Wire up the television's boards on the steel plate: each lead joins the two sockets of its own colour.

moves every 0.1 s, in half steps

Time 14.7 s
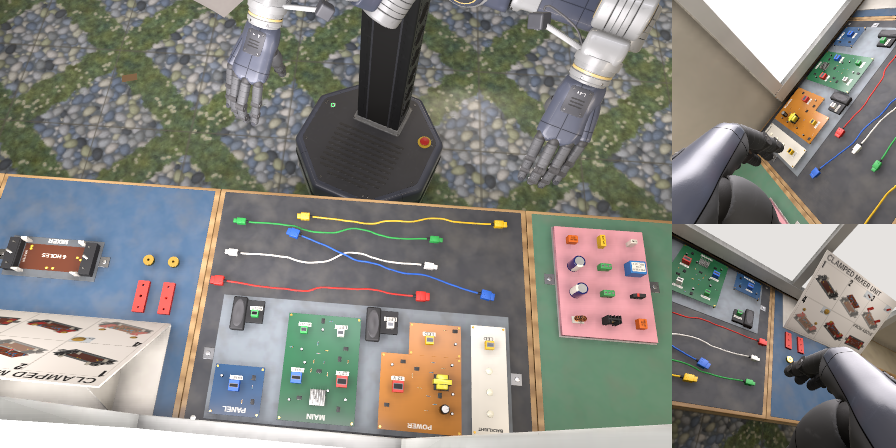C567 R466704400500600500455500411096t515488623i521606624m504606625r487607622l472604602e525700456 L583692362500600500545500589096t515512623i521394624m504394625r487393622l472396602e633691429

R498498502 L498498504
Lm500502500
R500500504 Li498500500m500519499r500511501l500502501
R500500504 L500498502i496500500m500544485r500542494l502524507
Li495500500m501555462r502564467l506554496
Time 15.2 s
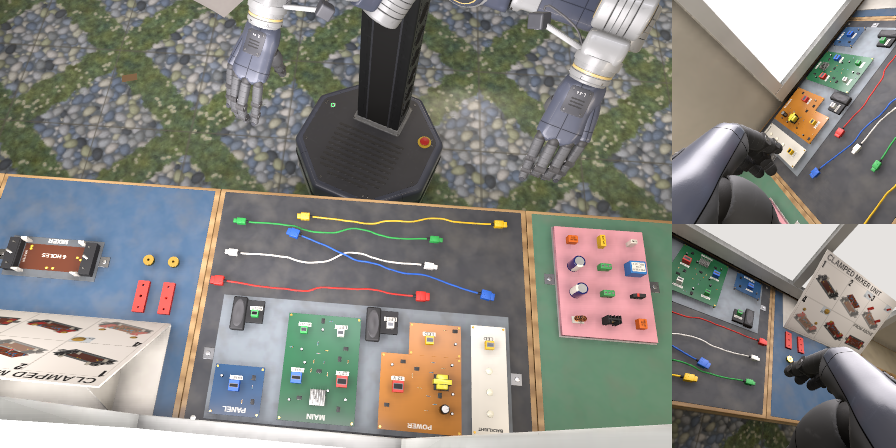C567 R466704400500600501455500411096t515488623i521606624m504606625r487607622l472604602e525700456 L583692362500600500545500589086t515512623i518395624m504427618r487422620l473410608e633691429

Lm502542456r503552448l507561468
Li498500500m502518468r502522455l504538454
Lm501504487r501503476l502512463
Lm501501494l500500483
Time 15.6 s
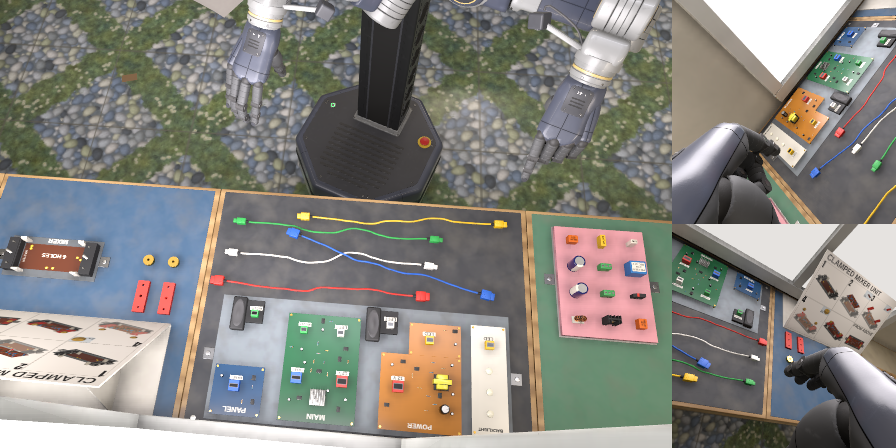C567 R466704400500600501455500411096t515488623i521606624m504606625r487607622l472604602e525700456 L583692362500600500545500589072t515512623i516395624m506456578r490459569l478461563e633691429

Lm500500496r500501497
Rm500498500 Lr500500498
Ri498500500m500481499r500489501l500498501 Lm500500498
Ri496500500m500456485r500458494l502476507
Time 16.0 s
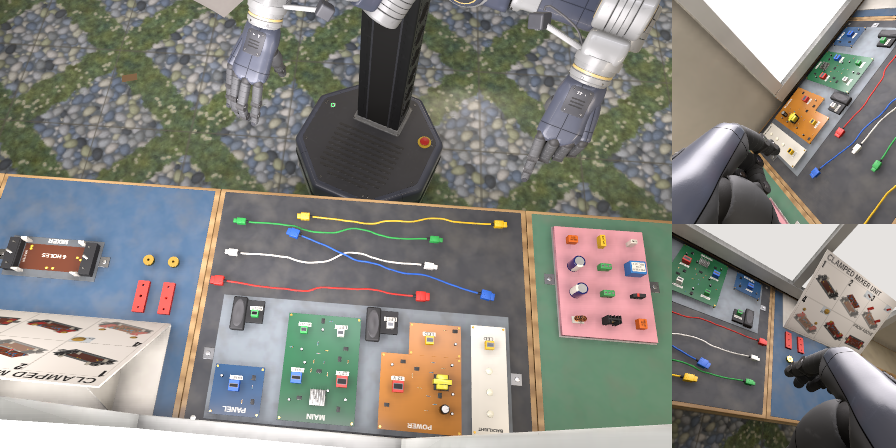C567 R466704400500600501455500411096t515488623i520606624m504594625r487600622l472602603e525700456 L583692362500600500545500589072t515512623i516394624m506456575r490460566l478462560e633691429

Ri495500500m502445462r502437467l506446496
Rm502458456r503449447l507439468
Ri498500500m502482468r502476456l504462454
Rr501496479l502488463
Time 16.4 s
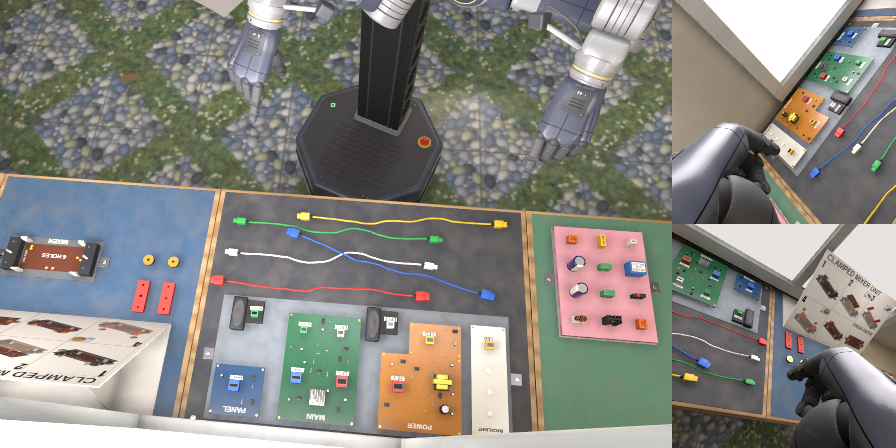C567 R466704400500600501455500411071t515488623i516604624m506544580r490540572l478538570e525700456 L583692362500600500545500589072t515512623i516394624m506456574r490460566l478462560e633691429

Rm500499494l500500483
Rt500501500i500499500m500500496r500501495l501500494 Lt500499500i500501500
R494502506502502502500t500509501i500491501 L490502506496502500500t500491502i500509502
R486508511504506506500t500513501i500488501 L478510509492504500500t500489501i500512501
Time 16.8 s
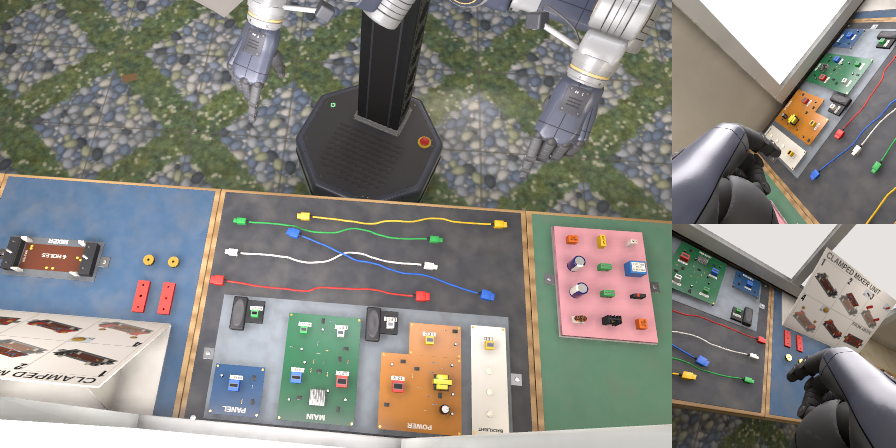C567 R466704400499600501455501411067t515490624i516602625m506544575r490540567l479539560e525700456 L582692363500600499546501589068t515510624i516397625m506456574r490460566l478462560e633692429

R475518517508510510500t500515501i500485501r500500499 L461522516484506499500t500485501i500515501
R463526523513516516500i500496500 L441534522476510499500t500488500i500512500
R453532526515520519500t500515501i500484501m500500498r500500499l500501499 L429544525472512499500t500495500i500505500e495558516
R449536528517522521500t500505500i500496500m500499500r500499500l500501500 L421548527470512499500t500495500i500503500e491562514
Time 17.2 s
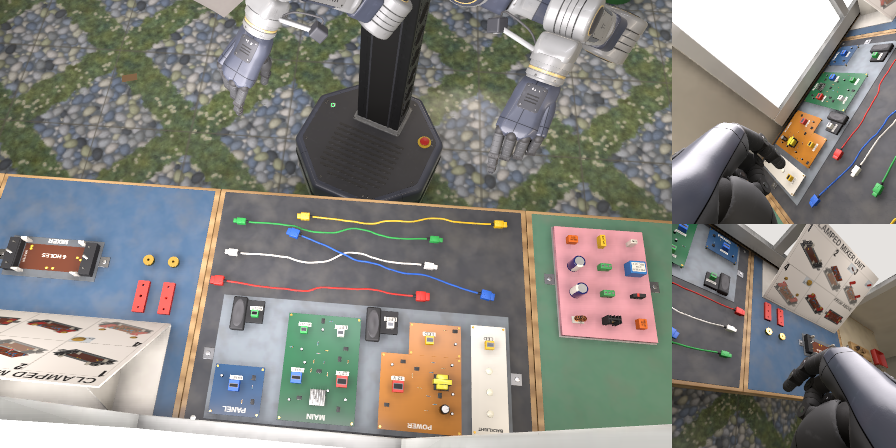C567 R456711406487598513443503418040t515509625i516584626m506544574r490540566l479539559e523707456 L568701366500598480552517583045t515495625i516413625m506456574r490460566l478462560e632702431

R449538530517522523500t500515499i500485499m500500499r500500499 L419550527468512499500t500494500i500505500r500500499l501499499e484568513
R449538530519522523500t502529494i502472494m500500497r500500497l500500498 L419550527466514499500t500485499i500515499m500500497r500500497l501499498e481572517
R449536530519522523500t500496500i500504500m501500500r500501500l500499501 L419550529466514499500t500497500i500504500m499500500r500500499l501500500
R447538530517522521500i499513501m500500501r500500501 L417550529468514499500t500503500i500495500m500500501r500500501
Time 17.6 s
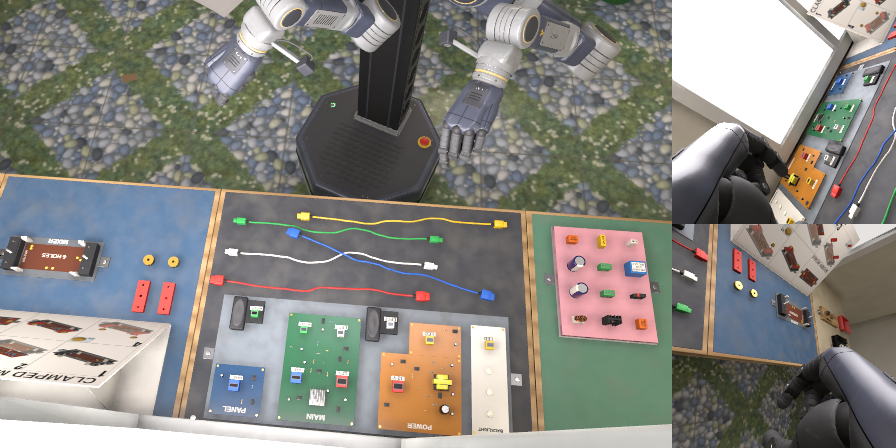C567 R444719412474592530429502430021t516522624i516573625m506544573r490540565l479539559e518718457 L550712371498590456561536571032t515486624i516422625m506456573r490460565l479461559e628717434

R447540532517516521500e476544511 L417552527468514499500l500500501
R447540532515508519500 L419552525466514499500
R445538534513498518500 L423548527470512497500
R445540536513488516500 L427544527476506493500t500501500
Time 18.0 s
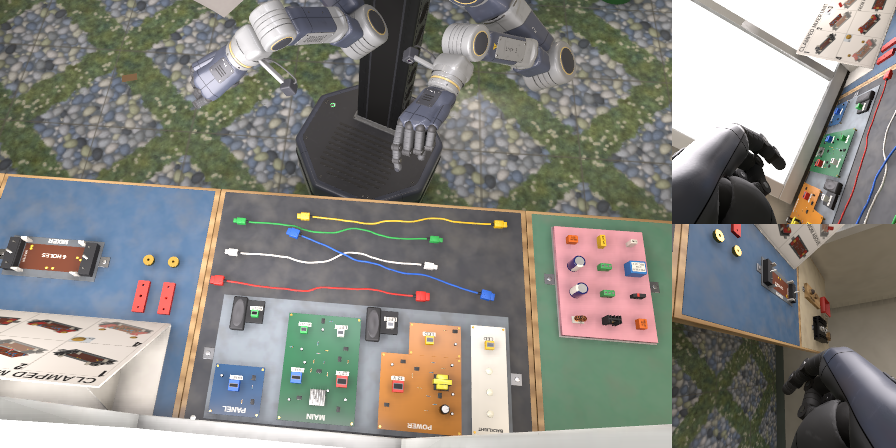C567 R432728420462583540427500432041t515508625i515585625m506544574r490540566l478539560e513729460 L532723376494578437567550555041t515491625i516414625m506456574r490460566l479461560e616737442

R445542534511480516500 L435540523484500489500
R445542534511476514500 L443534518493492482500
R449538532508478512500e478546541 L454526514499484480500e392554458
R457532530506480510500e479538539 L464520511503482482500e385552476
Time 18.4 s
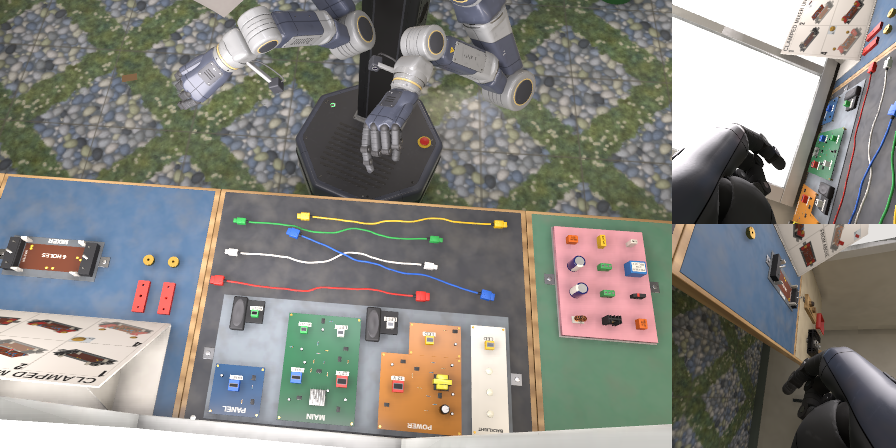C567 R421736426449577540437499422041t515508625i515585625m506544574r490540566l478539560e507741469 L521729379506575434569545556042t515492625i516414625m506456574r490460566l479461560e597750437

R461528528506482510500e475536537 L470518513507482482500e397536480
R463526525506484510500 L472518513507484482500e411518473
R467526525506484508500 L470520513507484482500e427506465
R469524523506486508500 L470520513507484482500e436492446
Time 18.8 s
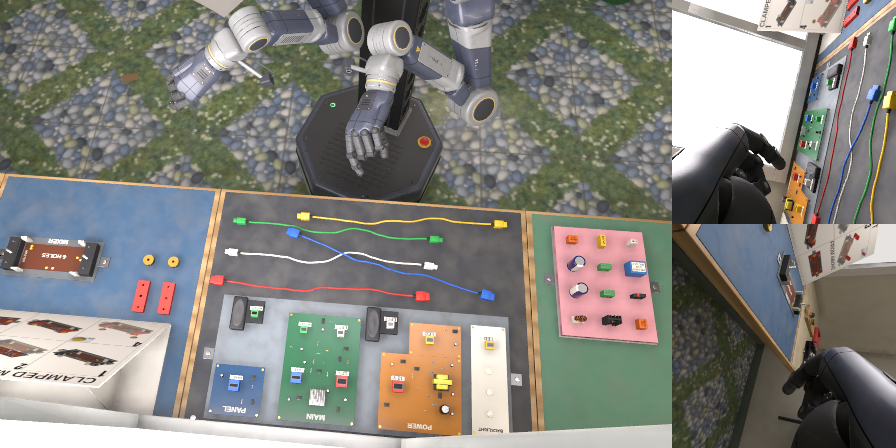C567 R411742432438570536450499414041t515508625i515585625m506544574r490540566l478539560e501749478 L515735382527576441566530569042t515492625i516414625m506456574r490460566l479461560e577755432

R471520519504488506500 L464520513507482482500
R479518515504490504500 L458522514509478480500e422476437
R486510511502494504500 L458522514509478478500e415486469
L460520514507480480500e415504515
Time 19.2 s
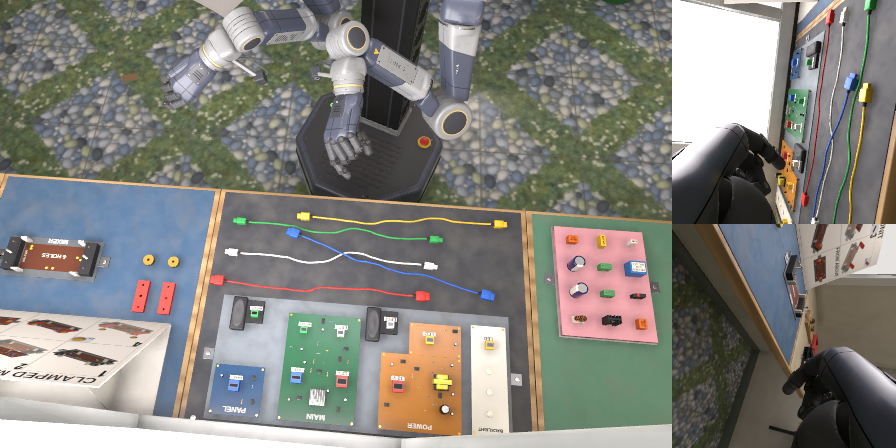C567 R407745434433567533455500411041t515508625i515585625m506544574r490540566l478539560e496753484 L508740384548574452557515581042t515492625i516414625m506456574r490460566l479461560e561751421

R500498504500500500500 L463520515507482482500e416516551
L465522515507482480500e421514567
L468522513507484480500e430506563
L476516509505488486500e452502544
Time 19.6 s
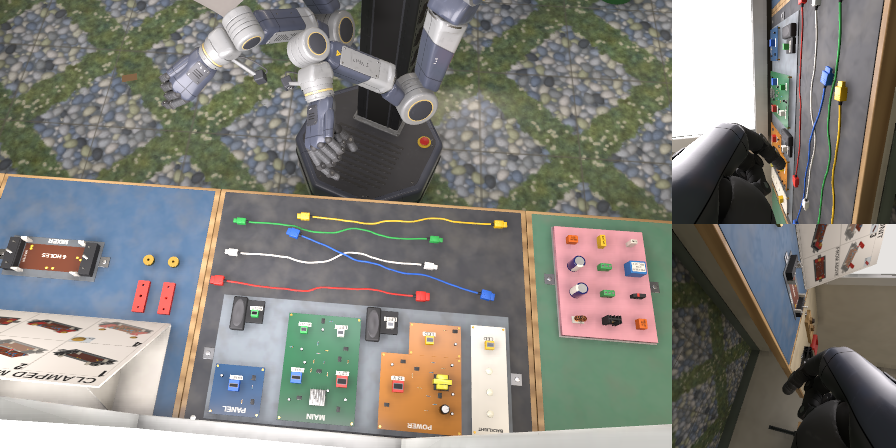C567 R407745434434567533455500411041t515508625i515585625m506544574r490540566l478539560e496753484 L501744387564568464547502588042t515492625i516414625m506456574r490460566l479461560e543754433

L486510507504492492500e469500525
L494504504e486500511
hold
hold
hold
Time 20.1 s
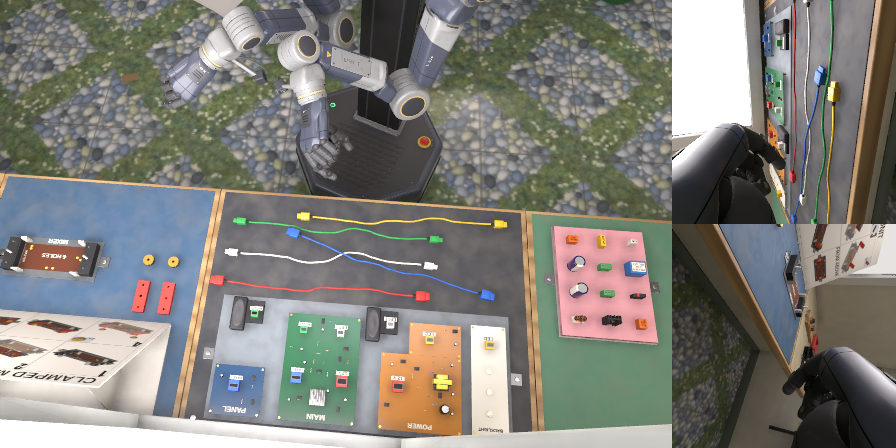C567 R407745434434567533455500411041t515508625i515585625m506544574r490540566l478539560e496753484 L500745388567567467544500590042t515492625i516414625m506456574r490460566l479461560e539754436

hold
hold
R502498502 L502498502
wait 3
R502492502e502492500 L502492502e500492502
R502478502e502478500 L502478502e500478502
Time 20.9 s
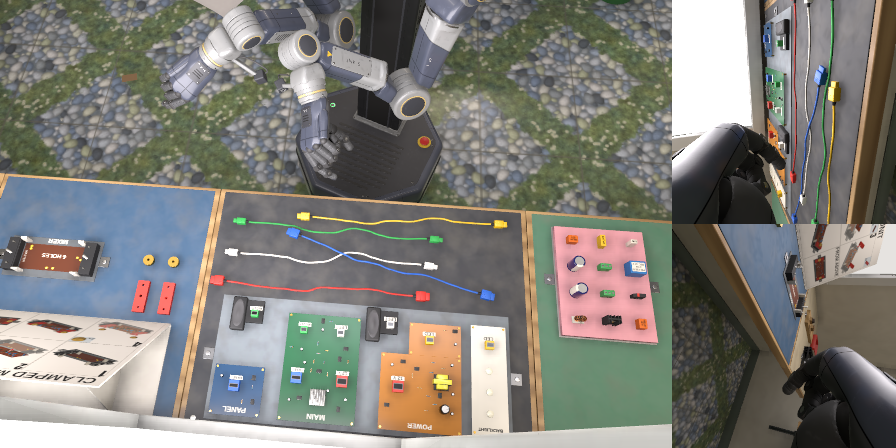C567 R407745434434567533455500411041t515508625i515585625m506544574r490540566l478539560e496753484 L500744388567567467544500590042t515492625i516414625m506456574r490460566l479461560e539753436

R502462502e500464498 L500462502e498464500
R502452502e502456492 L500452502e496456498
R500452502e502456492 L500452502e496456496
R500458502e500460498 L502458502e500460498
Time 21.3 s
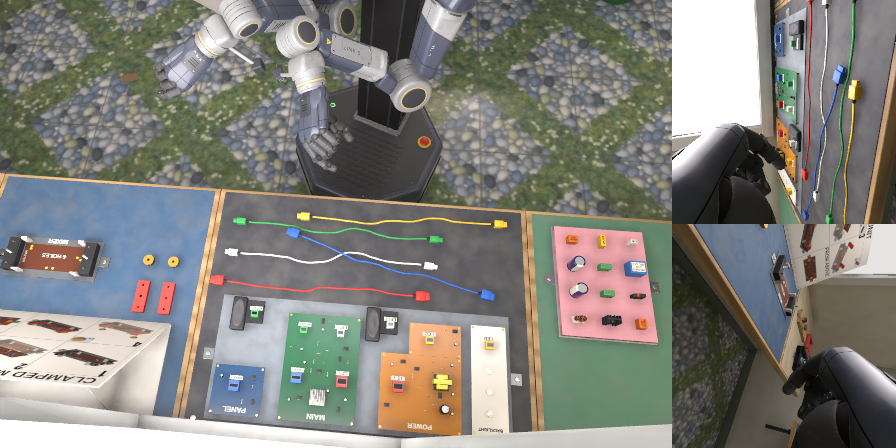C567 R407735435434567533455500411041t515508625i515585625m506544574r490540566l478539560e497744483 L500735388567567467545500590042t515492625i516414625m506456574r490460566l479461560e539745436

R502472502e496466508 L502472502e504464504
R502488502e496482508 L502488502e504482504
hold
hold
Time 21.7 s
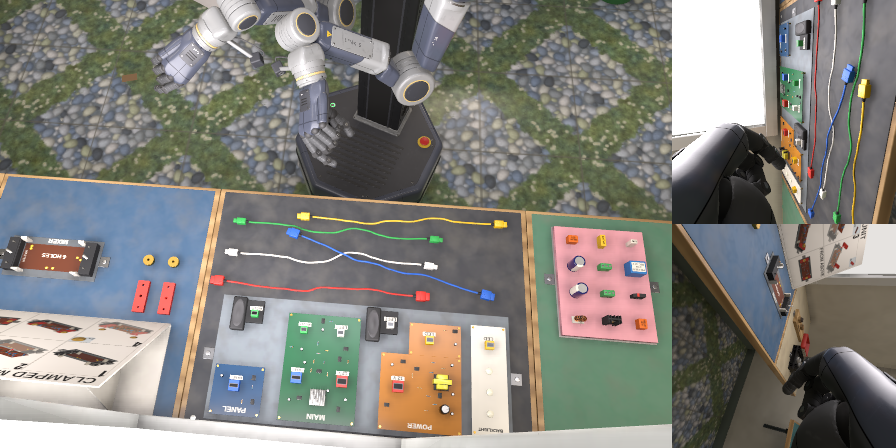C567 R407731435434567533455500411041t515508625i515585625m506544574r490540566l478539560e496740484 L500731388567567467545500590042t515492625i516414625m506456574r490460566l479461560e540740437

hold
hold
B501500501
B506501505
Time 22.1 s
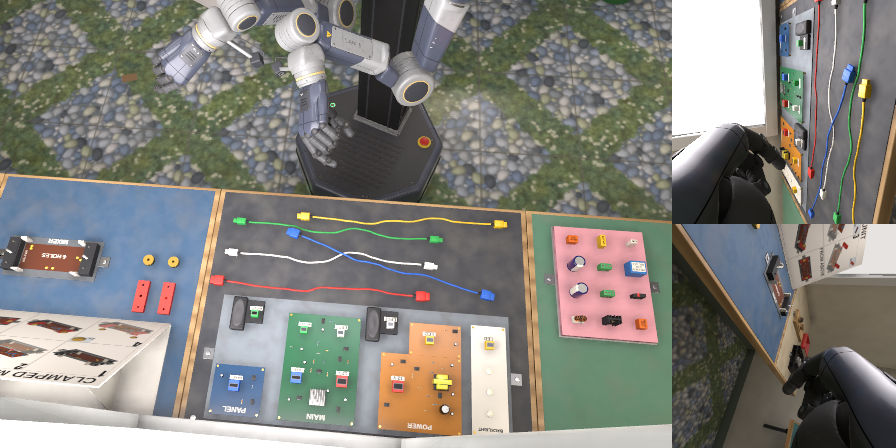C567 R407731434434567533455500411041t515508625i515585625m506544574r490540566l478539560e496740484 L500731388567567467544500590042t515492625i516414625m506456574r490460566l479461560e539740436

B515504512
B525507520
B534509527
B542511533
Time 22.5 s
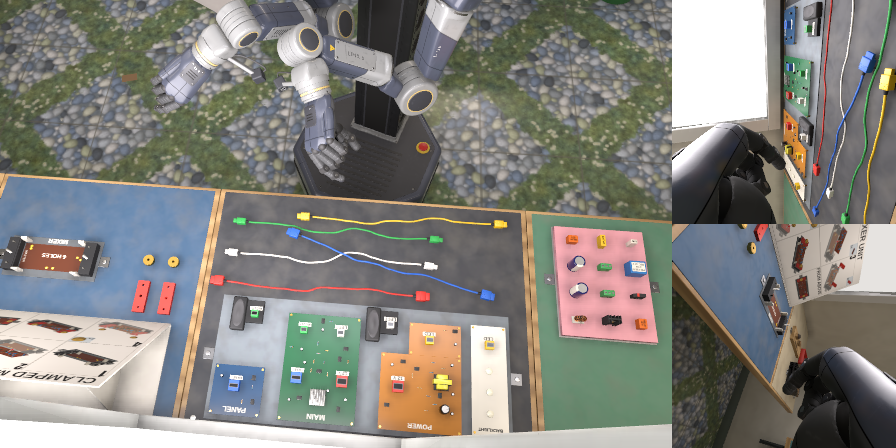C567 R409731418432567529460500408041t515508625i515585625m506544574r490540566l478539560e495740472 L504731377568567470539500592042t515492625i516414625m506456574r490460566l479461560e541740427

B548514537
B552515541
B554515543
B555516544
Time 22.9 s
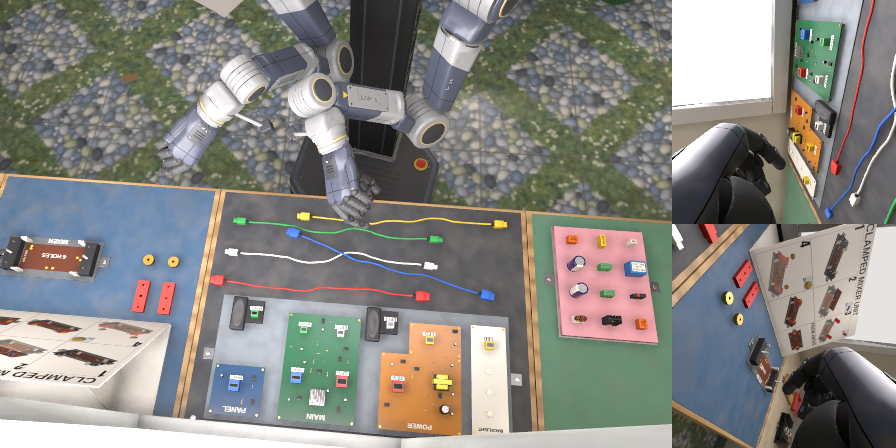C567 R416731380429567521472500404041t515508625i515585625m506544574r490540566l478539560e495739445 L516731351572567480527500596042t515492625i516414625m506456574r490460566l479461560e546740406

B553516542
B550514540
B545512536
B538511531
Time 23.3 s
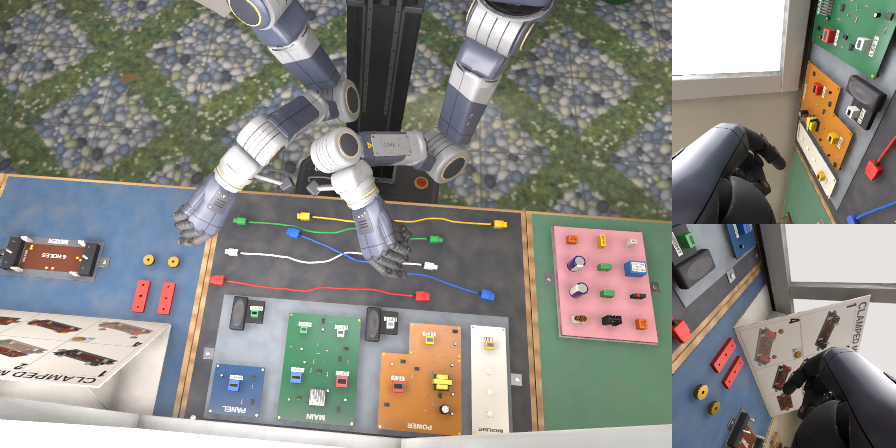C567 R428731344427567512484500401041t515508625i515585625m506544574r490540566l478539560e498740419 L531731328573567489515500599042t515492625i516414625m506456574r490460566l479461560e553740386

B530508524
B522505517
B512503510
hold
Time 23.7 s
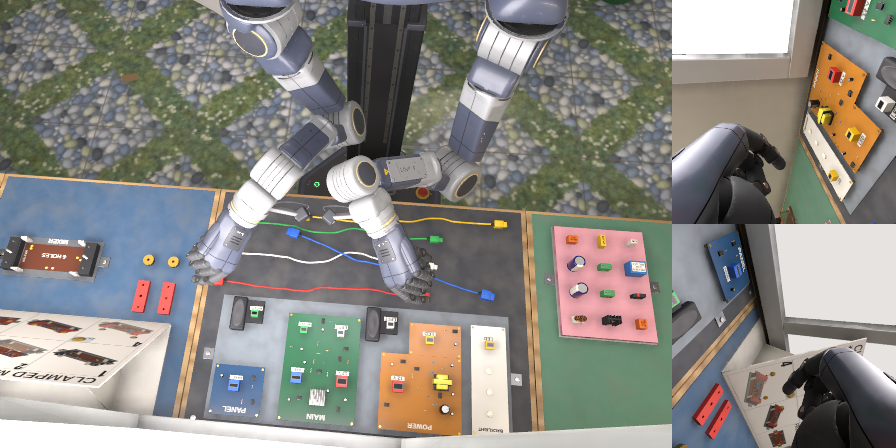C567 R435731328426567508490500401041t515508625i515585625m506544574r490540566l478539560e500740407 L538731318574567493510500600042t515492625i516414625m506456574r490460566l479461560e558740378

hold
L499498504
hold
hold
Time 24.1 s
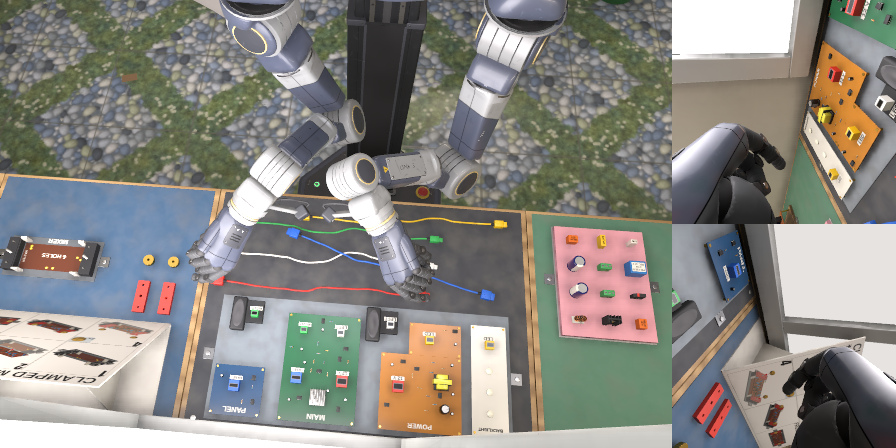C567 R434731329426567508490500401041t515508625i515585625m506544574r490540566l478539560e500740407 L538731319574567493510500600042t515492625i516414625m506456574r490460566l479461560e558740378

hold
hold
hold
hold
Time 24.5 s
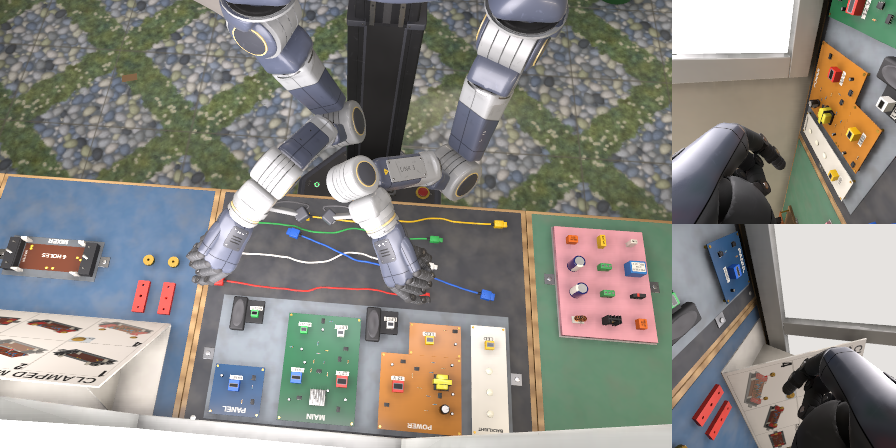C567 R435731329426567508490500401041t515508625i515585625m506544574r490540566l478539560e500740407 L538731318574567493510500600042t515492625i516414625m506456574r490460566l479461560e558740378

hold
E493502
E471509
E442518
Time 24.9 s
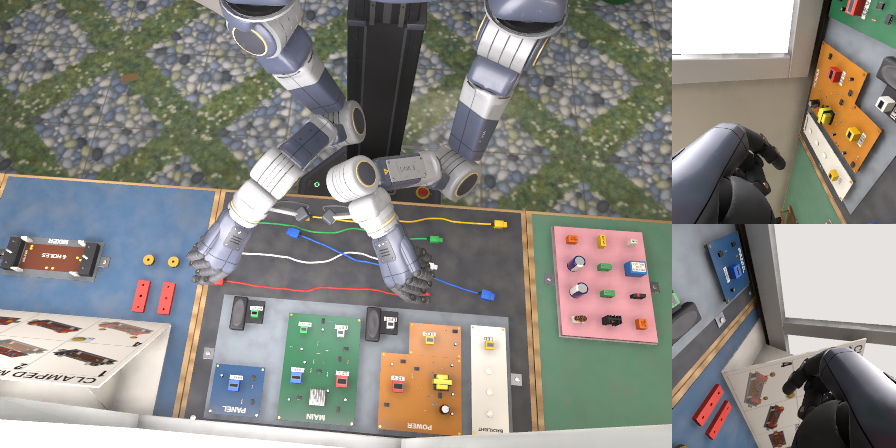C567 R435731329426567508490500401041t515508625i515585625m506544574r490540566l478539560e500740407 L538731318574567493510500600042t515492625i516414625m506456574r490460566l479461560e558740378

E420525
E416527
E435521
hold
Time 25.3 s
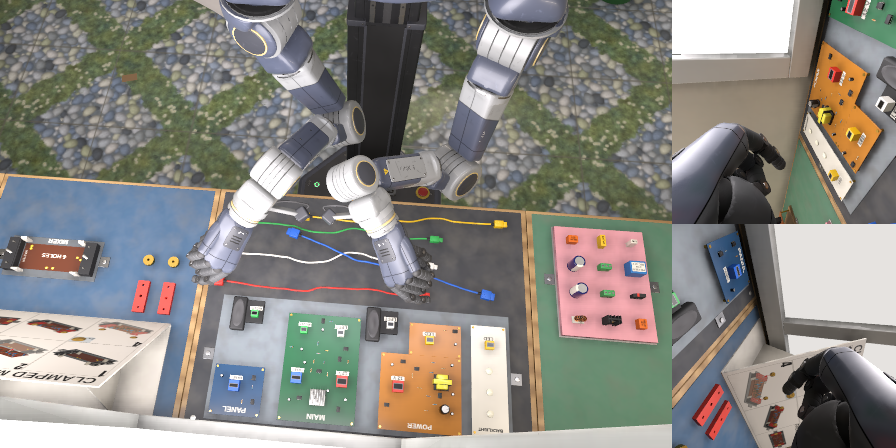C567 R435731329426567508490500401041t515508625i515585625m506544574r490540566l478539560e500740407 L538731318574567493510500600042t515492625i516414625m506456574r490460566l479461560e558740378

hold
hold
hold
hold
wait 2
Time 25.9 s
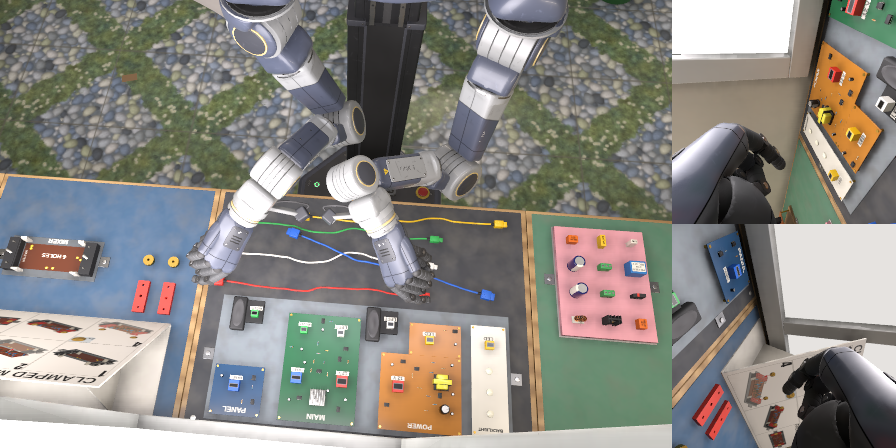C567 R435731329426567508490500401041t515508625i515585625m506544574r490540566l478539560e500740407 L538731318574567493510500600042t515492625i516414625m506456574r490460566l479461560e558740378

R500512502 L500512502e499504512
R502526502 L500526504e501510526
R504546504 L503546506e511514533
R505564506 L502562504
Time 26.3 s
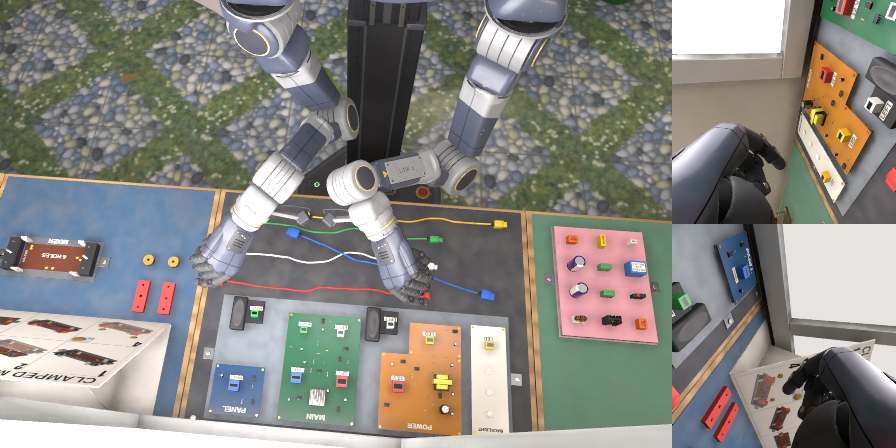C567 R435737329426567508490500401041t515508625i515585625m506544574r490540566l478539560e495742412 L538737319574567493510500600042t515492625i516414625m506456574r490460566l479461560e559742383

R505572506500498500500 L502570504
R502570504e442514546 L503572506
R500568502e503498534 L501572506
R504570504e555484527 L502570504
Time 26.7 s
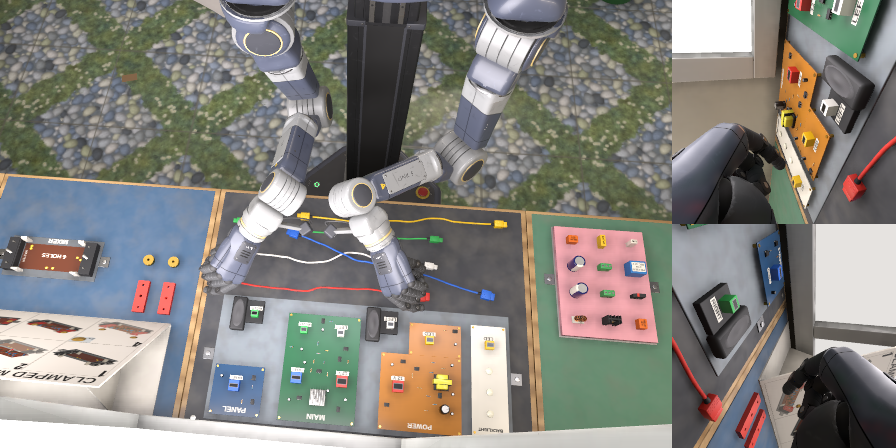C567 R435753329426567507491500400041t515508625i515585625m506544574r490540566l478539560e485745423 L538753319574567493509500600042t515492625i516414625m506456574r490460566l479461560e563745389

R507556505e564480516 L502556504
R504536504e553482505 L502538504
R500518502e530490501 L500520504
R500506502
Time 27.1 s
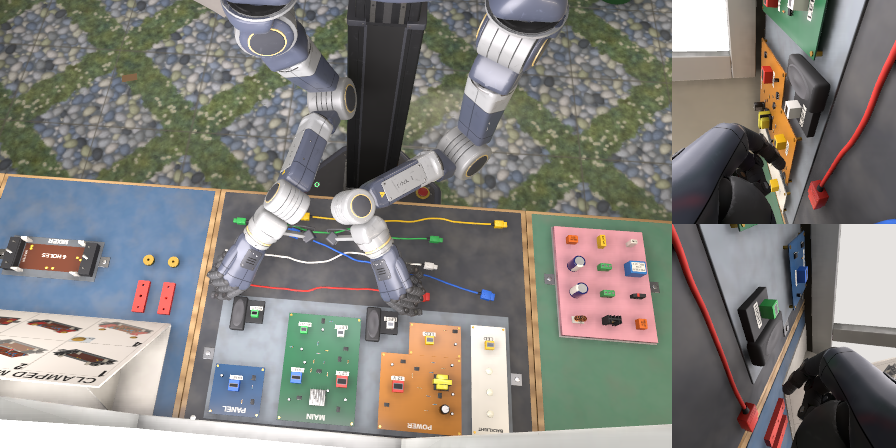C567 R436762329426567507491500400041t515508625i515585625m506544574r490540566l478539560e496742425 L539763320574567493510500600042t515492625i516414625m506456574r490460566l479461560e566746392

hold
hold
R500498502
hold
R500502502t500504500i500495500 L500502502t500496500i500505500
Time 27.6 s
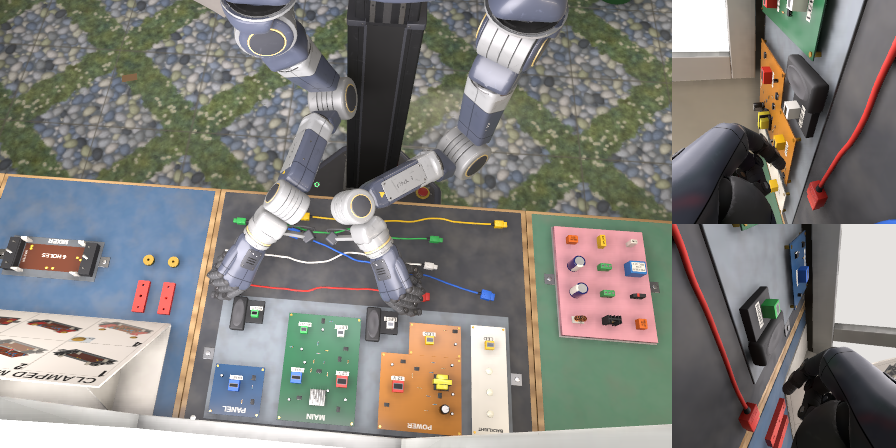C567 R436763330426567507491500400041t515508625i515585625m506544574r490540566l478539560e496741425 L539763320574567493510500600042t515492625i516415625m506456574r490460566l479461560e566746392

R500512502e512494501 L502512502
R500520502t500504500i500495500e520490500 L502520502t500496500i500505500
R502522502t500503500i500495500e522492500 L502520502t500496500i500505500
R502520504t500503500i500495500e520492500 L500518502i500505500
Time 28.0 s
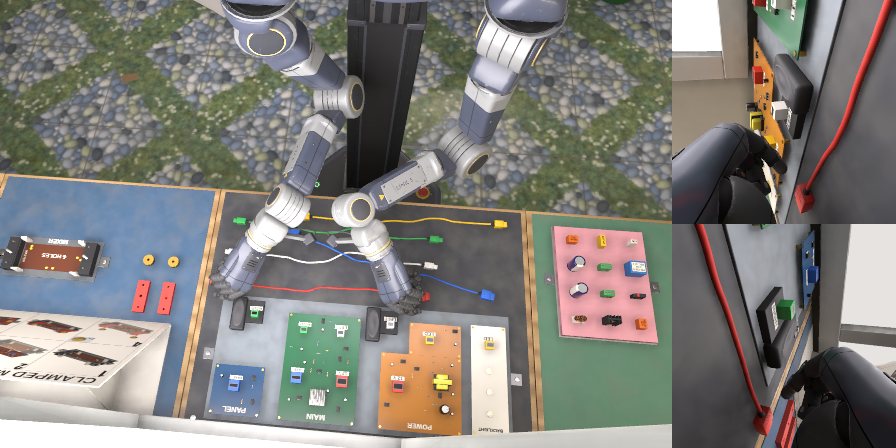C567 R436767330426567507491500400033t515513625i515578625m506544574r490540566l478539560e500740425 L539767320574567493510500600033t515487625i516421625m506456574r490460566l479461560e566746393

R500514502t500503500i500495500e518492498 L500514502t500497500i500505500
R500508502t500504500i500495500e518492494 L500510502t500496500i500505500
R500506502t500504500i500495500e518492494 L500508502t500496500i500505500
R500504502t500504500i500495500e516494494 L500504502t500496500i500505500
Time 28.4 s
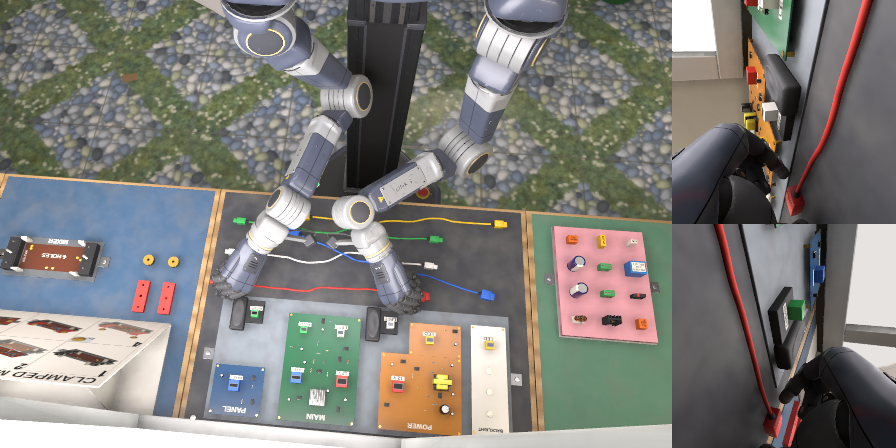C567 R436769330426567507491500400026t515517625i515572626m506544574r490540566l478539560e504738424 L539769320574567493510500600026t515483625i515426625m506456574r490460566l479461560e567746394

Rt500505500i500495500e508496497 Lt500496500i500505500
Rt500505500i500494500 Lt500495500i500505500
Rt500505500i500494500 Lt500495500i500506500
Rt500505500i500494500 Lt500495500i500505500
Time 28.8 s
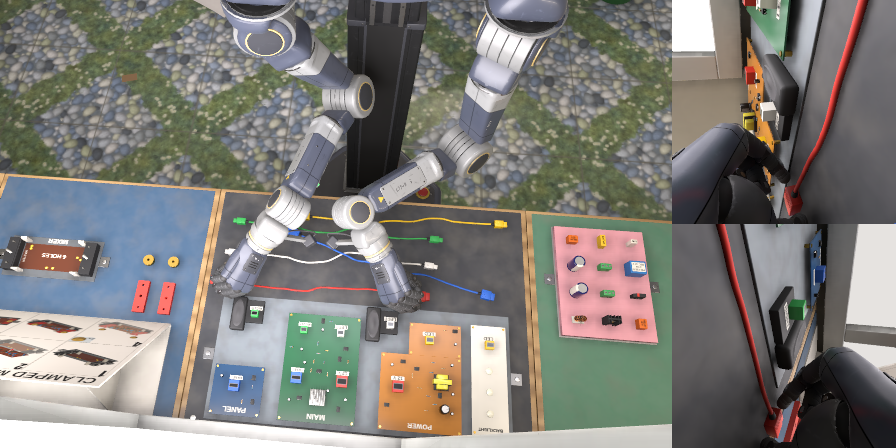C567 R436769330426567507491500400017t515523625i515566626m506544574r490540566l478539560e505737423 L539769320574567493510500600018t515477625i515432626m506456574r490460566l479461560e567746394

Rt500505500i500494500 Lt500495500i500506500
Rt499506500i500494500 Lt500495500i500506500
Rt499506500i500494500 Lt499495500i500506500
Rt500506500i501494500 Lt500495500i501506500
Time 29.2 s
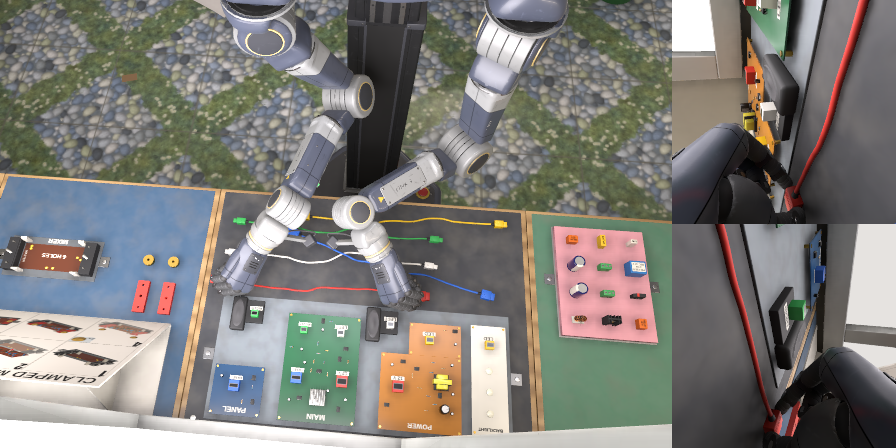C567 R436769330426567507491500400009t515528625i515560626m506544574r490540566l478539560e505737423 L539769320574567493510500600010t515472625i515439626m506456574r490460566l479461560e567746394

Rt501503499i501496499 Lt500495500i501506500
Rt501509497i502490496m500500498r500500498l501501498 Lt501495498i501505498m500500499
Rt501515495i502485494m500500497r500500497l501500497 Lt501489497i502511496m500500497r500500497l500500498
Rt501517495i502484494l501500497 Lt502484494i503516493
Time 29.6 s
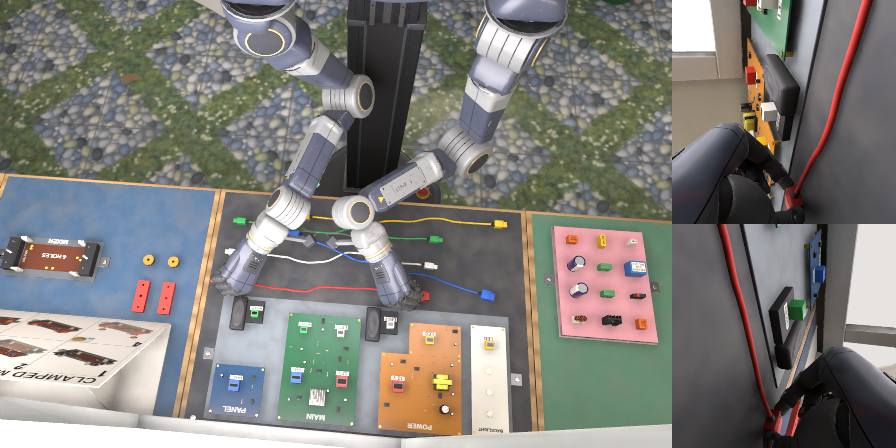C567 R436769330426567507491500400008t515529624i516558625m506544572r490540564l479539558e505737423 L539769320574567493510500600008t515471624i516441626m506456573r490460565l479461559e567746394

Rt502518495m500500497r500500497l501500497 Lt501484495m500500497r500500497l501500497
R500496502t502517495m500500497r500500497 L500498502t501484495i502516494m500500497r500500497
R500490502m500500497l501500498e510496495 L500492502m500500497r500500497l501499497
R500482502i503484494m500500497r500500497l500500498e521490490 L500482502m500500497r500500497
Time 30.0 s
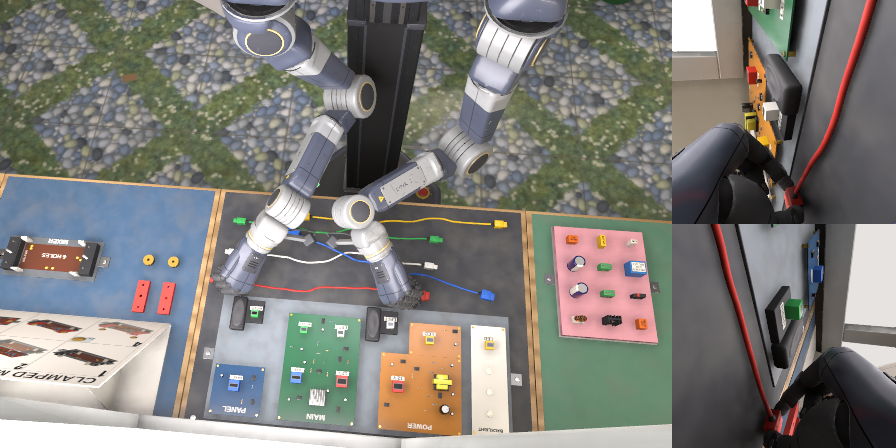C567 R436768330426567507491500400007t515529624i516559626m506544569r490540561l480539555e506737423 L539768320574567493510500600007t515470624i516441625m507456569r490460561l479460555e567746394

R502474502e529484485 L500472500
R500474502m500500497r500501497l500500498e527484485 L500472500t502484496m500500497r500499497l500500498
R500484500e513492491 L502484502
R500494500m500500497r500501498l500501498e504498498
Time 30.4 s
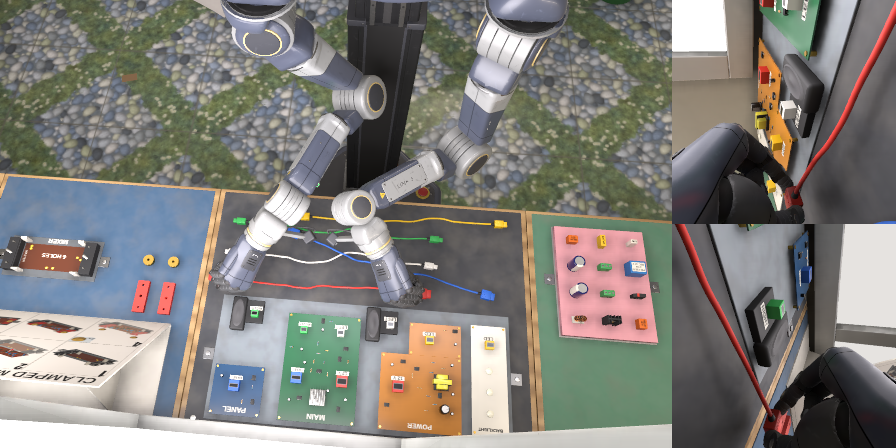C567 R436764330426567507491500400007t515529624i516559626m506544565r490541558l479539553e511734420 L539764320574567493510500600007t515470624i516441625m507456566r490459558l479460553e566746393

Lt502484495m500500497r500499498l500499498
hold
Rm500501498r499501499l500501499
Lm500499498r499499499l500499499
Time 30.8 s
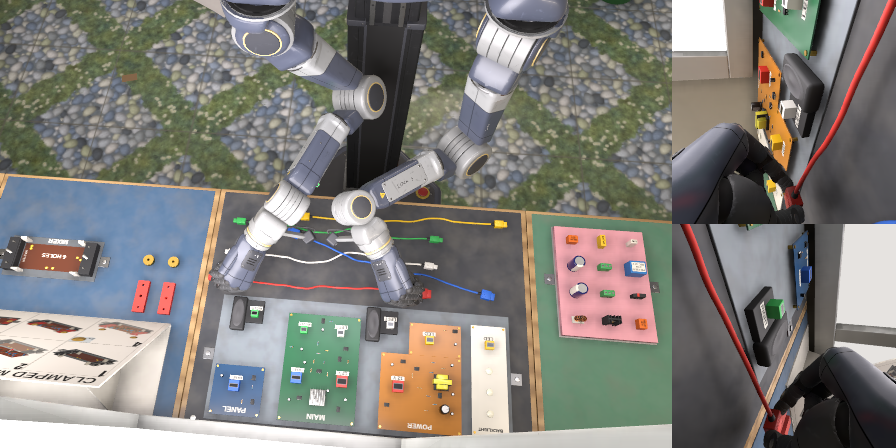C567 R436764330426567507491500400008t515529624i516559626m506545563r490541557l478541551e511734420 L539764320574567493510500600007t515470624i516441625m507456564r490458557l478459551e566746393

Le505500487
Rt503516495r500502499l500501500 Le512498479
Le514496477
Le514494475
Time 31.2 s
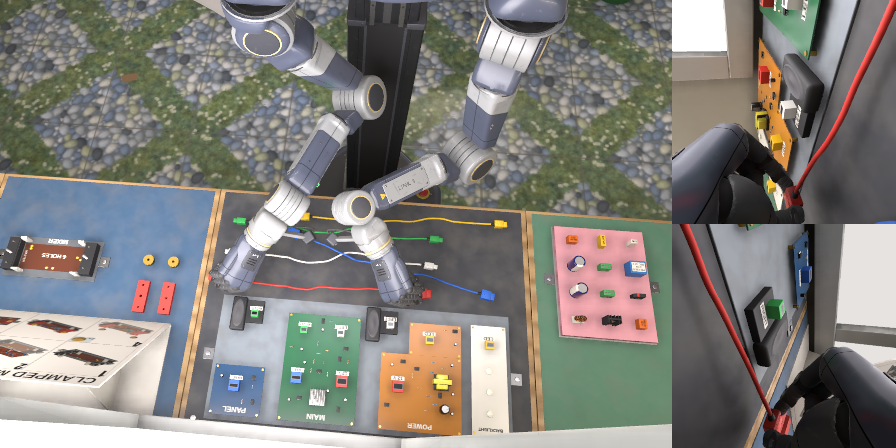C567 R436764330426567507491500400008t516529624i516559626m506545562r490543556l478542551e511734420 L539764320574567493510500600008t515470624i516441625m507455562r490458556l478458551e568745389

Le514494475
Le513494473
Le513492471
Le515490468
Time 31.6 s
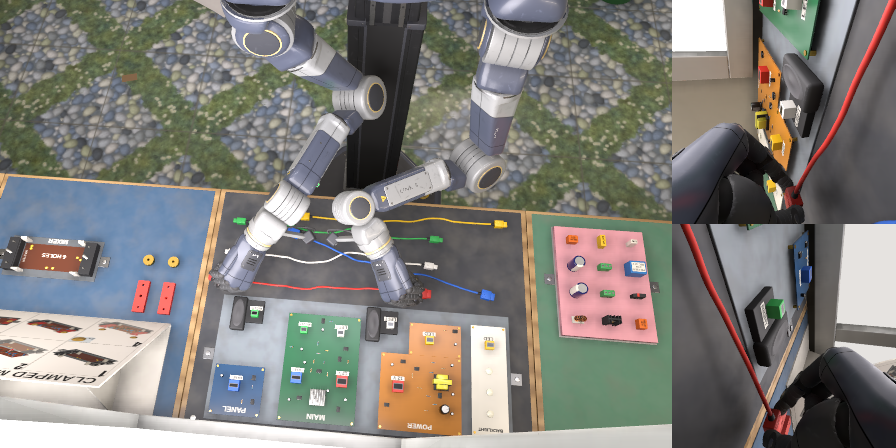C567 R436764330426567507491500400008t516529624i516559626m506545562r490543556l478542551e511734420 L539764320574567493510500600008t515470624i516441625m507455562r490458556l478458551e572744384

Le515488466
Le517486464
R500496502 L500496502500498502500e514484462
R502484502500500496500 L500484498498496504500e507488471
